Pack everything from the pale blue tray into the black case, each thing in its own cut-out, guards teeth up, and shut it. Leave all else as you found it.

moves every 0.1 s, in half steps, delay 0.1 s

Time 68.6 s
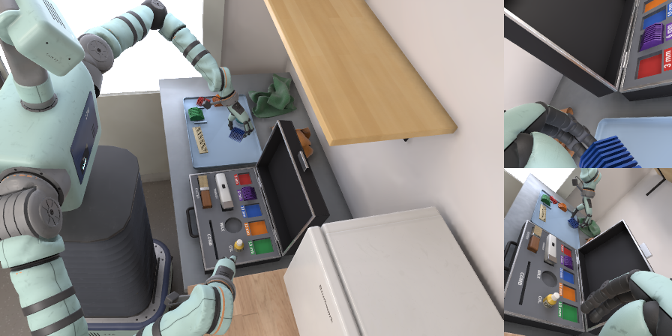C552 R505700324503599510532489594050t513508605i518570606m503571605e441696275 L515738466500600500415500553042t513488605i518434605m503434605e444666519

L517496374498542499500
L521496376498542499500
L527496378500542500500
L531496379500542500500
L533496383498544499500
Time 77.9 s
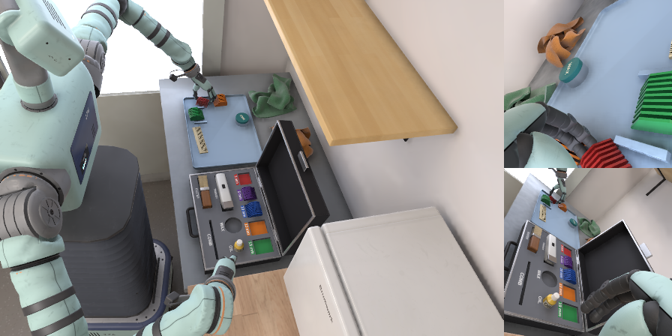C552 R505700324503599510532489594050t513508605i518570606m503571605e441696275 L480755528500600500405500530044t513491605i518435606m503434606e406661529

Lt500488499i500505499m500504499
Lt500488498i500506499
L498494499t500488498i500507499m500505499
L498478499m500506499
L501460496500502500500
L510444475500506500500
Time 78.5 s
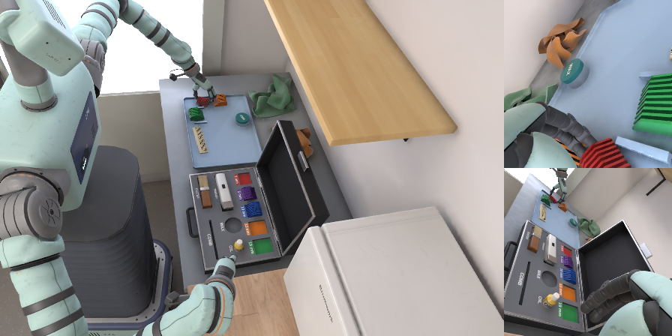C552 R505700324503599510532489594050t513508605i518570606m503571605e441696275 L479753528500600500405500530042t513489604i518435605m503435605e406659529

L520440449500510500500
L533454423500526500500
L543474401500540500500
L548490390498542499500
L550496387498538499500
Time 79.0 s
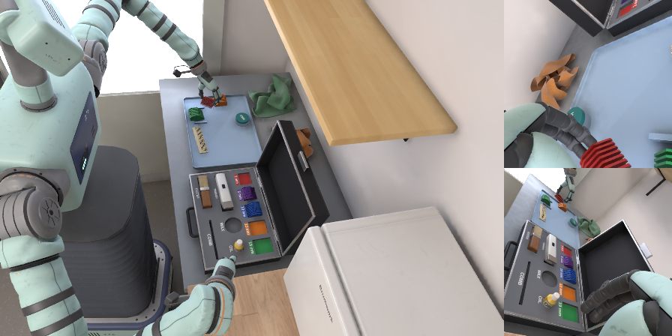C552 R505700324503599510532489594050t513508605i518570606m503571605e441696275 L488741509500600501414500551042t513489604i518435605m503435605e413655529

L551496385500534500500
L551496382500534500500
L551496382498534499500
L551496382498534499500
L550496384500534500500
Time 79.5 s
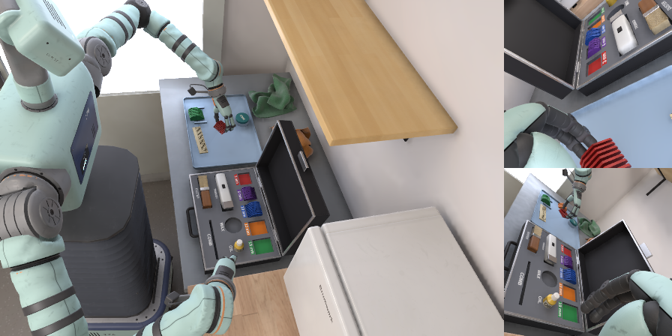C552 R505700324503599510532489594050t513508605i518570606m503571605e441696275 L502742480500600500434500575042t513489604i518435605m503435605e427669526

L550496384500534500500
L550496384498534499500
L547496387498536499500
L542498398500534500500
L537500414500530500500
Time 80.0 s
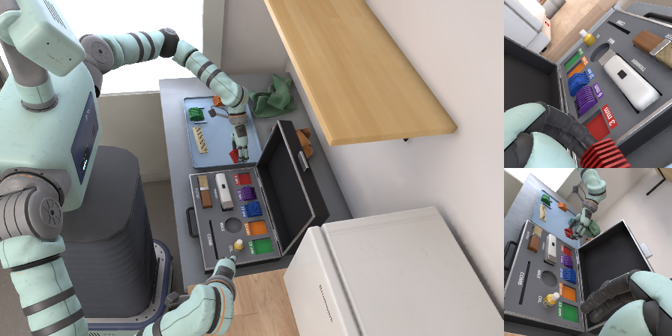C552 R505700324503599510532489594050t513508605i518570606m503571605e441696275 L518742444500600500466500594042t513489604i518435605m503435605e456684506

L524504439499518497500
L513508463
L506508485
L499510497
L498508503
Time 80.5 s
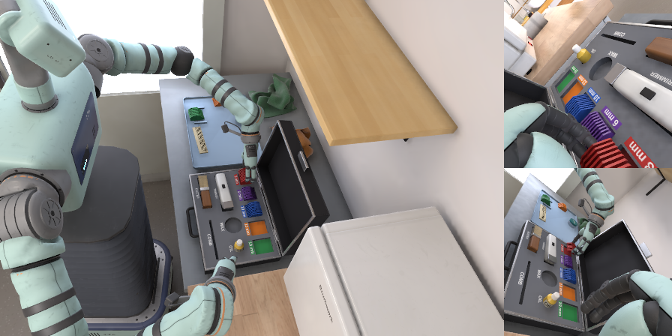C552 R505700324503599510532489594050t513508605i518570606m503571605e441696275 L523744432500600500477500597042t513489604i518435605m503435605e462688497

L498504503
hold
L497498501
hold
hold
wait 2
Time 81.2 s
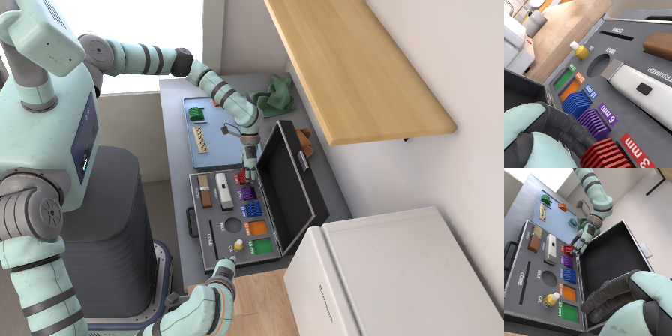C552 R505700324503599510532489594050t513508605i518570606m503571605e441696275 L523746432500600500476500597042t513489604i518435605m503435605e462688497

L499498502
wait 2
L497500501500504500500
L497504501498506499500
L497512501
L497516501
L497510501
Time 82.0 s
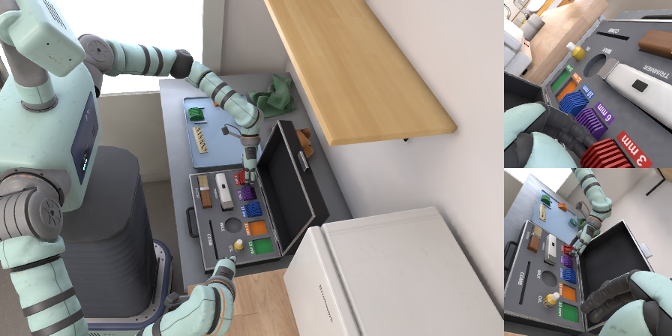C552 R505700324503599510532489594050t513508605i518570606m503571605e441696275 L523748432501600499479501598042t513489604i518435605m503435605e461690496

hold
hold
hold
Lt501494500i500504500m500503500
Lt499500500i500501500m500501500
Lt500501500i500499500m500499500
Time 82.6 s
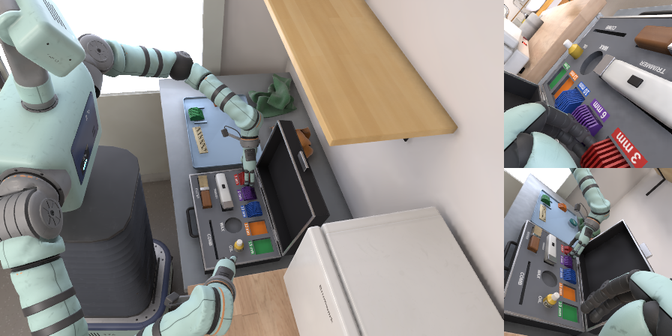C552 R505700324503599510532489594050t513508605i518570606m503571605e441696275 L523749432501600499479501598043t513491605i518435606m503435606e461690496

Lt500501500i500498500m500498500
Lt500502500i500497500m500497500
Lt500503500i500497500m500497500
Li500496500m500496500
Lt500501500
hold
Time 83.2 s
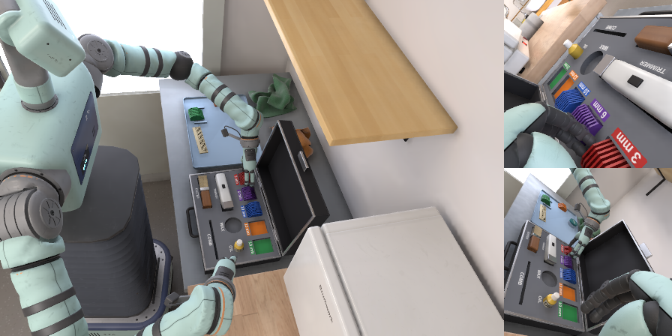C552 R505700324503599510532489594050t513508605i518570606m503571605e441696275 L523749432501600499479501598051t513493604i518430606m503430606e461690496

Lt500499500
L498488503
L496470507
L491462528501500498500
L482466558501498496500
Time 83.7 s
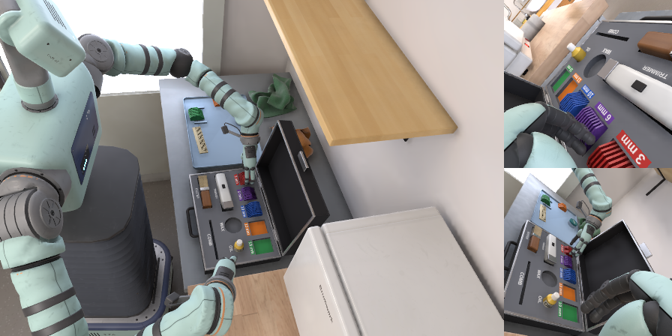C552 R505700324503599510532489594050t513508605i518570606m503571605e441696275 L522745434501600500479501598051t513493604i518429606m503429606e461689497

L476476583501498496500
L472488595501498496500
L472496599501498496500
L472498599502498494500
L472498599503498495500
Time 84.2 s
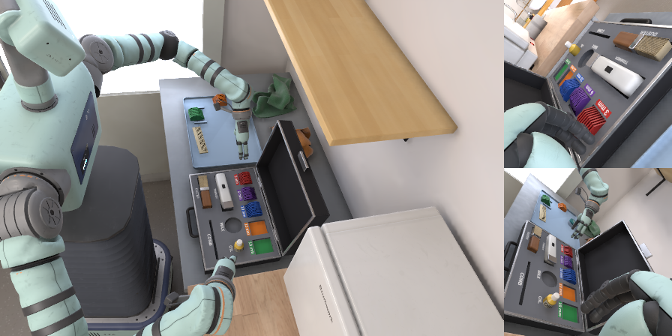C552 R505700324503599510532489594050t513508605i518570606m503571605e441696275 L515741461507600501477501597051t513493604i518429606m503429606e445683514

L472498599502498497500e453476534
L472498599502498497500
L473496597501498496500
L471498596501498496500
L470498598503496495500
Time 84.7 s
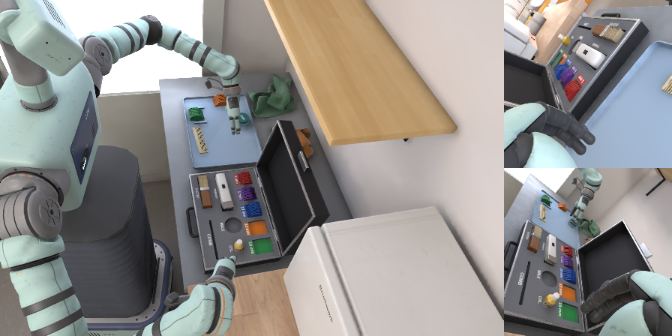C552 R505700324503599510532489594050t513508605i518570606m503571605e441696275 L509741486511599502475501597051t513493604i518429606m503429606e434678521

L473498597503498495500
L473498597502498497500
L472498599502498497500
L471498596503498495500
L472504592503496495500e489496505
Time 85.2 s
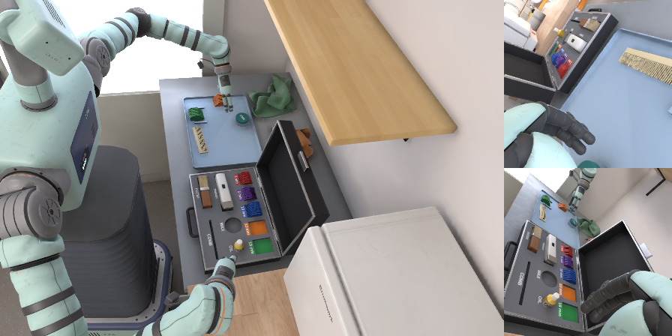C552 R505700324503599510532489594050t513508605i518570606m503571605e441696275 L501741513515599504473501596051t513493604i518429606m503429606e424675525

L475510587503496495500e497506501
L481516567e502524494
L486522539e506532492
L492520516
L498506503
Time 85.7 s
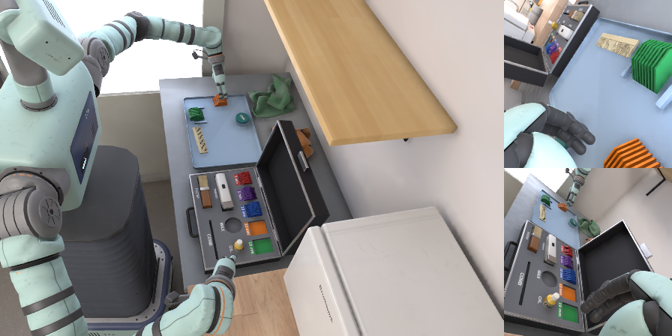C552 R505700324503599510532489594050t513508605i518570606m503571605e441696275 L496746532518598505471500596051t513493604i518429606m503429606e422678525

hold
hold
hold
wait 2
L499498497
hold
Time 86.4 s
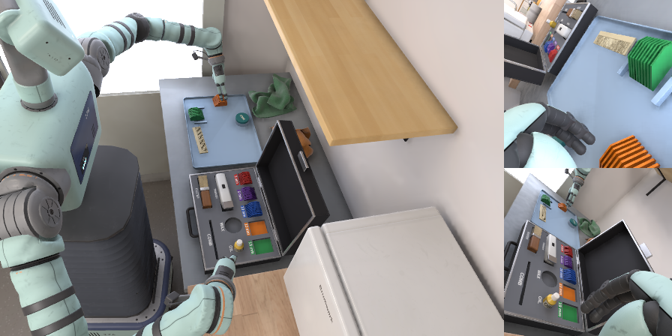C552 R505700324503599510532489594050t513508605i518570606m503571605e441696275 L496747532518598506471500596051t513493604i518429606m503429606e423679525

hold
hold
L497510498t500504500i500496500m500496500
L497524498
L498528499
L498524499500502500500
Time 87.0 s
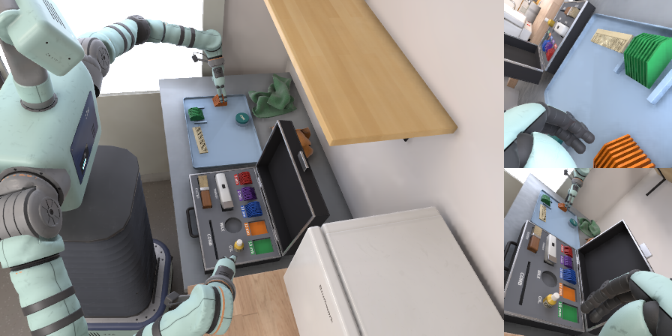C552 R505700324503599510532489594050t513508605i518570606m503571605e441696275 L496750531518598505471500596056t513495605i518426606m503426606e423681524

L498514499
hold
hold
hold
Lt500495500i500504500m500505500
hold
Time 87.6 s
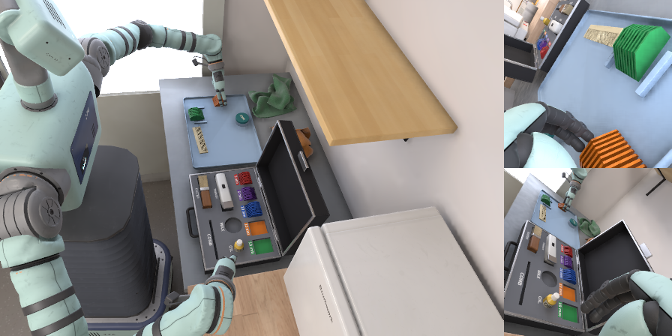C552 R505700324503599510532489594050t513508605i518570606m503571605e441696275 L496754532518598505472500596058t513496604i518425606m503425606e425684522

Lt500495500i500504500
Lt500495500i500504500m500505500
Lt500496500i500504500m500505500
Lt500496500i500505500m500506500
Lt500501500i500505500m500503500
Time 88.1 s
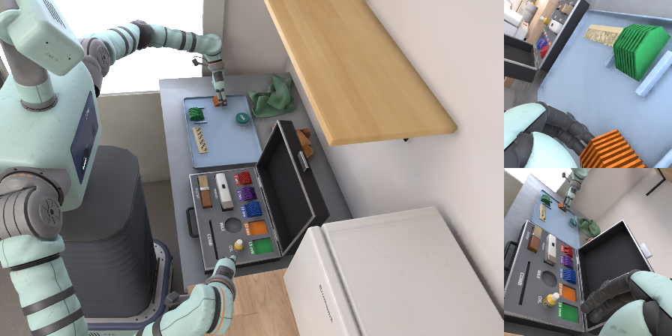C552 R505700324503599510532489594050t513508605i518570606m503571605e441696275 L496754532518598505472500596045t513490605i518432606m503433606e425684522

Li500505500m500500499
Lt500498500i500501500m500502499
Lt500492499i500502499m500503499
Lt501487499i500504499m501504499
Lt501487499i500506499m501504499
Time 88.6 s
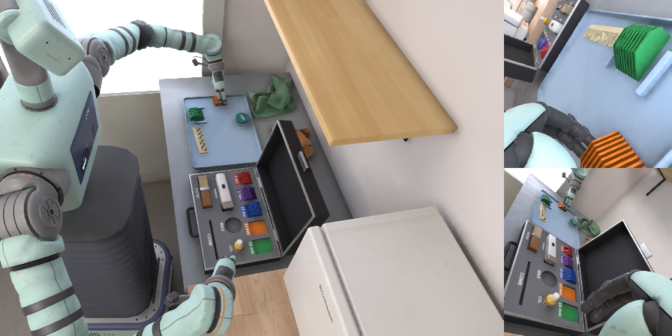C552 R505700324503599510532489594050t513508605i518570606m503571605e441696275 L496754532518598505472500596043t513490604i518434605m503435605e425684522

L497486498i500507499m500505499
L498466496m500506499
L502446487i499507499
L506430466
L516434434
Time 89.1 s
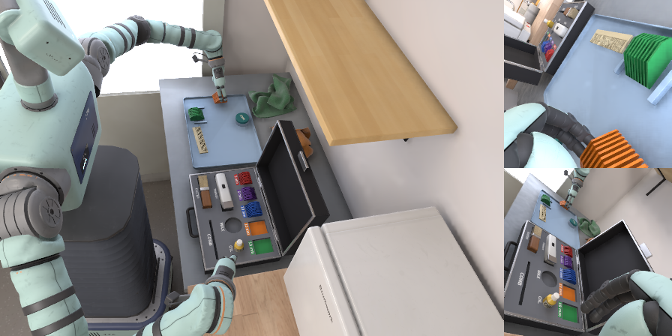C552 R505700324503599510532489594050t513508605i518570606m503571605e441696275 L497747530518598506472500596042t513489605i518435605m503435605e422680524

L524456400498502499500e496470507
L528476379e512486501
L530490373e525500495
L531496371e534514489
L531496371498502499500
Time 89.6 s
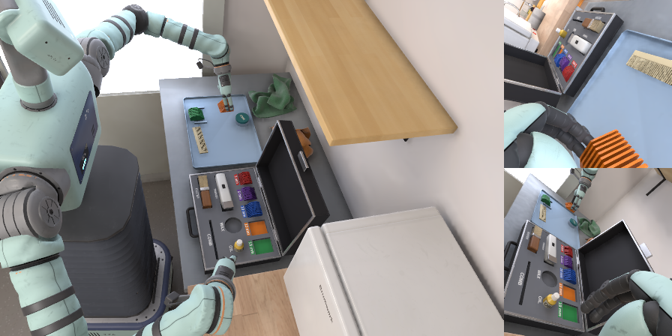C552 R505700324503599510532489594050t513508605i518570606m503571605e441696276 L505738500518598506473499596042t513489605i518435605m503435605e425674525

L532496374
L532496374
L530496373498502499500
L530496373
L530496373
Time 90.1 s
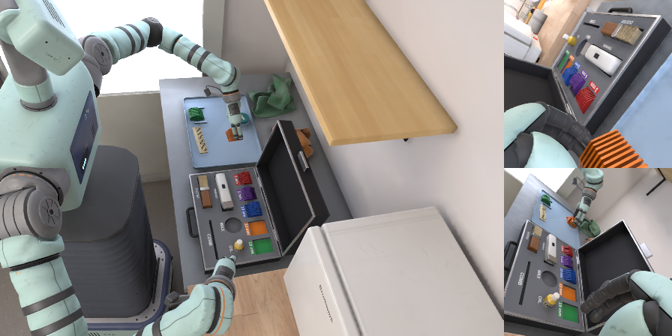C552 R505700324503599510532489594050t513508605i518570606m503571605e441696276 L513738468518598505474500597042t513489605i518435605m503435605e437680519

L530496373500502500500
L531496376
L531496376
L528496376498502499500
L528496376
